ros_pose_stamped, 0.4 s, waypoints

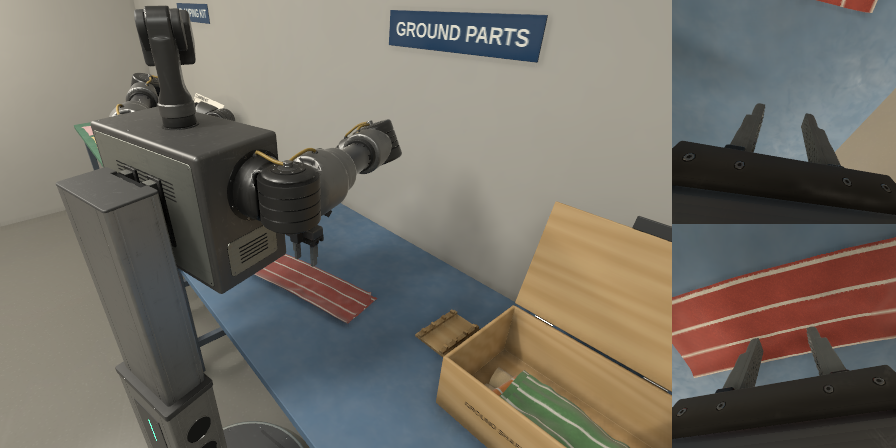R 380 8 95, 0 0 -100, 0 -100 0, 55. L 409 380 160, 1 0 -100, -100 0 -1, 46. Base. Camera -370 -711 803, 68 54 -49, 62 -79 -1
right_pose: {position: {x: 0.3799, y: 0.0084, z: 0.0948}, orientation: {x: 1.000, y: -0.001, z: 0.000, w: 0.002}}
right_gripper: {position: 0.0546}
left_pose: {position: {x: 0.4094, y: 0.3800, z: 0.1604}, orientation: {x: -0.708, y: 0.706, z: -0.003, w: 0.004}}
left_gripper: {position: 0.0460}
base: {forward: 0.0000, left: 0.0000, turn_left: 0.000}

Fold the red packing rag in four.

right_pose: {position: {x: 0.3774, y: 0.0108, z: 0.0124}, orientation: {x: 1.000, y: -0.002, z: 0.001, w: 0.002}}
left_pose: {position: {x: 0.4094, y: 0.3801, z: 0.1603}, orientation: {x: -0.709, y: 0.706, z: -0.003, w: 0.004}}
base: {forward: -0.0002, left: 0.0000, turn_left: 0.000}
